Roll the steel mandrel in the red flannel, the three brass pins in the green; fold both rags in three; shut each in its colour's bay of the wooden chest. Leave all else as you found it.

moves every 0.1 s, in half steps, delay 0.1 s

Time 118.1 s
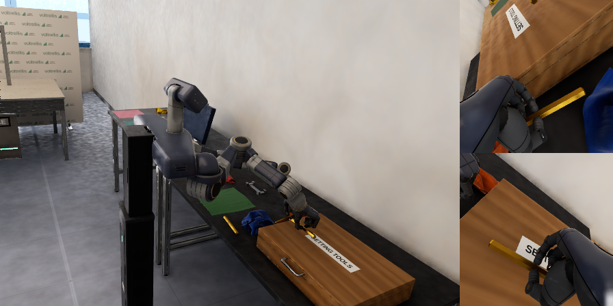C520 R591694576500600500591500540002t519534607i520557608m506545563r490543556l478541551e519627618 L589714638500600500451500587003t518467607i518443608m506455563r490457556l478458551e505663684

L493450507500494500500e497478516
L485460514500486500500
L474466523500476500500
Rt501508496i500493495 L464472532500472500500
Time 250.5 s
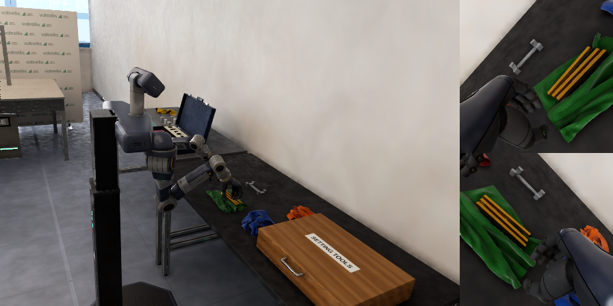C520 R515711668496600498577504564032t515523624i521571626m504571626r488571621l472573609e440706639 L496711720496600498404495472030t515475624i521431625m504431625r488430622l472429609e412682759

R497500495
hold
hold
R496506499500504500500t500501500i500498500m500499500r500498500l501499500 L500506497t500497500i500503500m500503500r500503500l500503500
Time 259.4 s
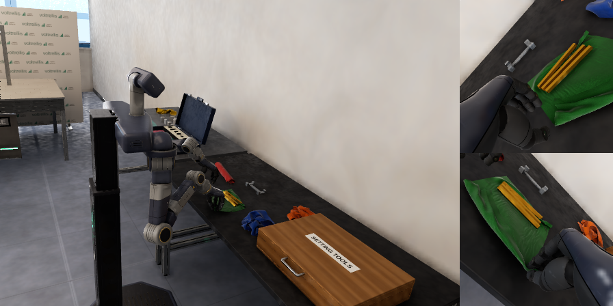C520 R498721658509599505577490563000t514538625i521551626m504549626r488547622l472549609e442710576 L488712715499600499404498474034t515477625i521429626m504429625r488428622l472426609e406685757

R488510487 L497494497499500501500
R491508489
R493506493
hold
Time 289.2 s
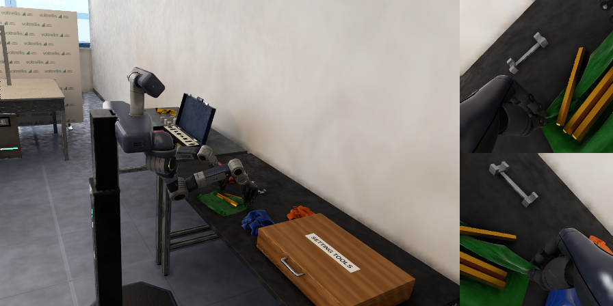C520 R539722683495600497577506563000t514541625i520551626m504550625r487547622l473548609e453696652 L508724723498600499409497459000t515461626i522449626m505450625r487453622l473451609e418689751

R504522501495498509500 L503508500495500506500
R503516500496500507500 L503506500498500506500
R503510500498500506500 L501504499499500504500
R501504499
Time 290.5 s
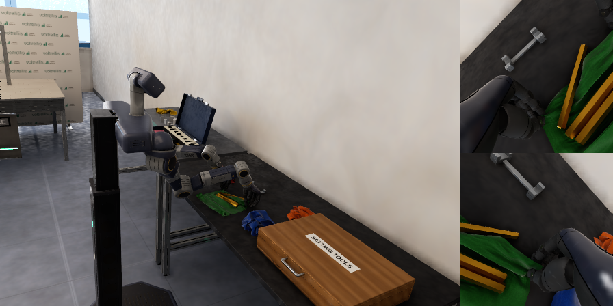C520 R541725684488599493576514563009t515535624i521560626m504560625r487560622l471562610e457693654 L510725724493600496409492459011t515465624i521440627m504438626r487441622l471438610e420688751

R501488499t500494500i500505499r501505500l501505499 L499488501t500506500i500495499l501495499
R500486497i500501500 L499486501m500499500
R500484497i500499500 L500484500i500501500
R500484497e502490510 L500482497t500499500
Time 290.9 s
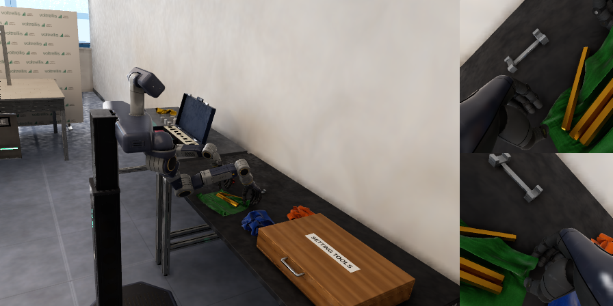C520 R542723684488599493576514563027t515526624i521568625m504567625r488567622l472570609e458692655 L510723725493600496409492459028t515474624i521432625m504432625r487432621l472431609e421687752

R500484497i500499500 L499484499
L499490499
hold
L499498499
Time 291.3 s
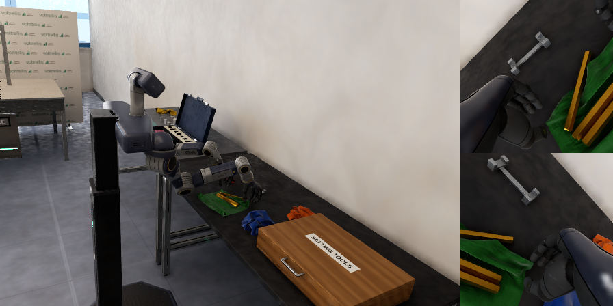C520 R542720684488599493576514563027t515526624i521567625m504568625r488568622l472570609e458691656 L510720725493600496409492459026t515474624i521432625m504432625r487432621l472431609e421686752

hold
R499498499 L497498500
R497494500501498499500 L492490506500502500500
R493488505503494497500 L484482512501504499500e484492512
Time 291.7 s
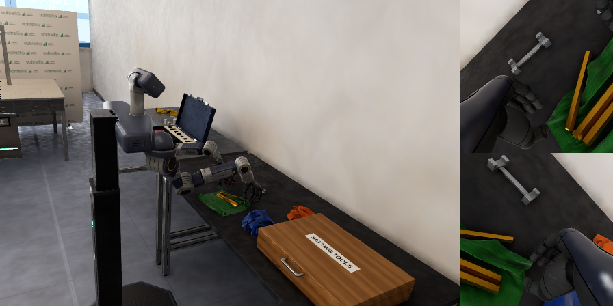C520 R542720684488599493576513564027t515526624i521567625m504568625r488568622l472570609e458691656 L509719726493600495409491459026t515474624i521433625m504432625r487432621l472431609e420686752

R489482509503490497500 L476474521501506496500e471492517
R487478515504486496500 L468470527502506494500e461496519
R485478516504486496500 L462470531504506496500
R486482519504486496500 L462472531504508496500
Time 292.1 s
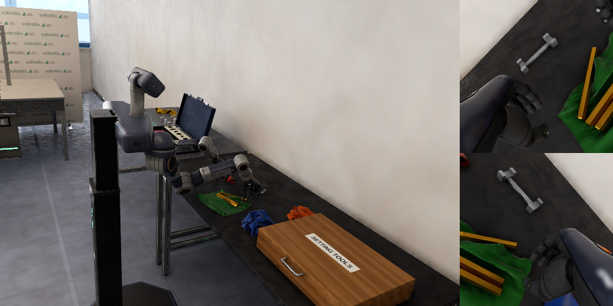C520 R540716687492599494571510570027t515526624i521567625m504568625r488568622l472570609e458691656 L504714731496600497407495463026t515474624i521433625m504432625r487432621l472431609e415685755

R486486519504486496500 L462474531502508494500
R484490521504486496500 L461476529501506496500
R483494522504486496500 L461480529501504499500
R483498522504486496500 L459484531501504499500e455494508
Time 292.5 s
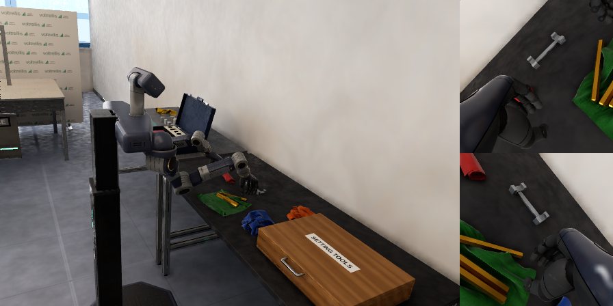C520 R536714693496600497562505578027t515526624i521567625m504568625r488568622l472570609e456691657 L495709739500600499405499468026t515474624i521433625m504432625r487432621l472431609e401685758

R482500524504486498500 L458484529501504499500
R482498527503484500500 L458484529
R479498530503484497500 L458486529500502500500
R478500531503486497500 L455488530
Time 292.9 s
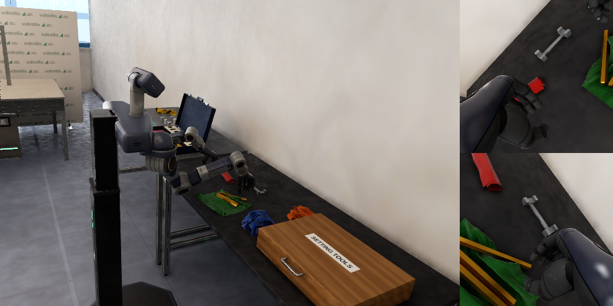C520 R533714699498600498553502585027t515526624i521567625m504568625r488568622l472570609e454691657 L485706746500600500405500470026t515474624i521433625m504432625r487432621l472431609e391685758

R476500533503486497500 L452490530500502503500
R479498532503486497500e492492509 L453490528
R482498527501488499500 L463494523500502500500
R486498519501492499500 L474496514
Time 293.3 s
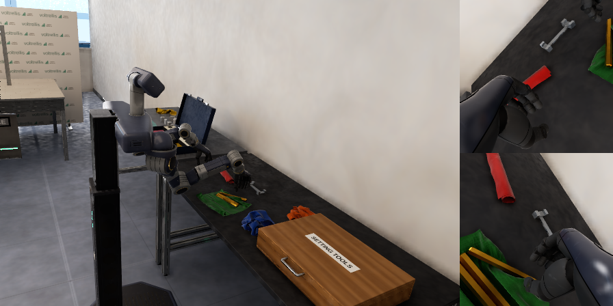C520 R528714706500600499544501590027t515526624i521567625m504568625r488568622l472570609e452690658 L476704753500600500404500471026t515474624i521433625m504432625r487432621l472431609e381686757

R492500509501496499500 L485498505
hold
hold
hold
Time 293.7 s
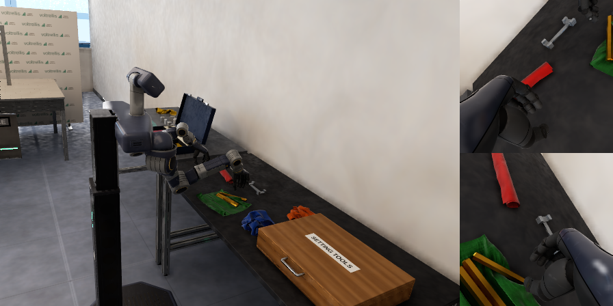C520 R527714708501600500542500591027t515526624i521567625m504568625r488568622l472570609e452690658 L474704754500600500404500472026t515474624i521433625m504432625r487432621l472431609e379686756

hold
Rt499496501i499506502m500496498r500499499
Rt500485502i498518502m500484486r500489493l501495499
Rt500473501i496530500m501477469r501477476l505478488
Rt501468498i495530497m502481456r502474457l507468468
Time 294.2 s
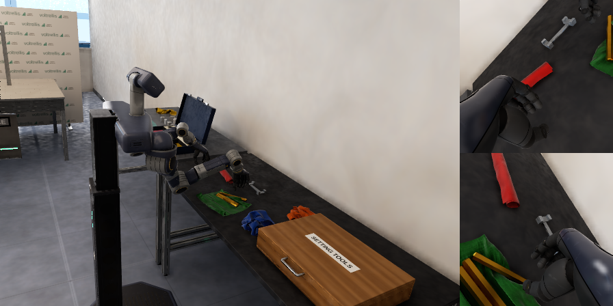C520 R527714708501600500542500591040t515513626i519584628m505552611r489556613l474562607e452690658 L474704754500600500404500472026t515474624i521433625m504432625r487432621l472431609e379686756

Rt500475496i496521496m501493468r501484453l506475458
Rt500486497m501501484r500496471l502491467
Rm500499494r500501487l500500480
Rm500499495r500501497l500501494
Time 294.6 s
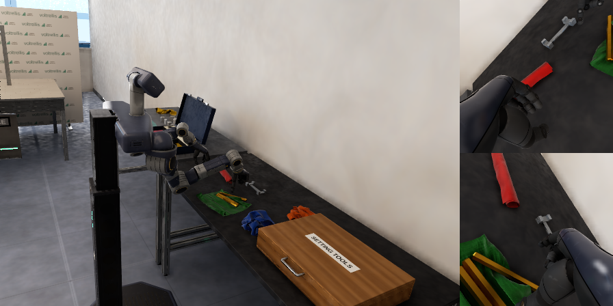C520 R527714708501600500542500591072t515488623i515605624m506545578r489540568l479538564e452690658 L474704754500600500404500472026t515474624i521433625m504432625r487432621l472431609e379686756

Rr501500498
Rm500500498l501500498
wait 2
Rl500501499
hold
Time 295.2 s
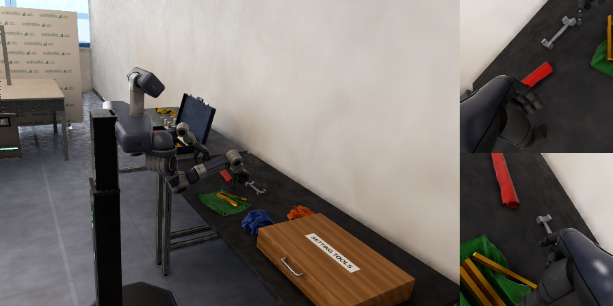C520 R527714708501600500542500591072t515488623i515605624m506543574r490540566l479539560e452690658 L474704754500600500404500472026t515474624i521433625m504432625r487432621l472431609e379686756

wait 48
Rt500508502i500486502
R497502497500498500500t500511501i500482497
R497506497t500511501i500484495
R497510497t500510499i500487486
R496510499t500510494i501489486
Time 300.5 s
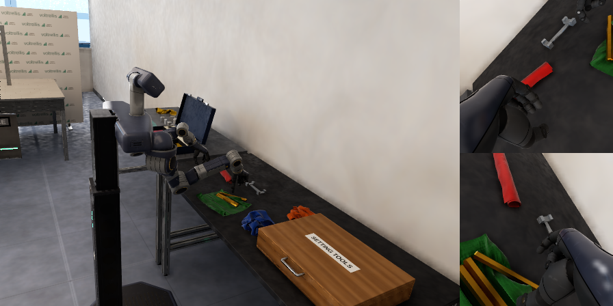C520 R527715708501600500541500591049t515500624i515584618m506543574r490540566l479539560e452691657 L474704754500600500404500472026t515474624i521433625m504432625r487432621l472431609e379686756

R496508499501498501500t500512487i501489489
R496508499t500512483i501490495
R496508499t501510487i501491499
R496508499t501511493i500495500
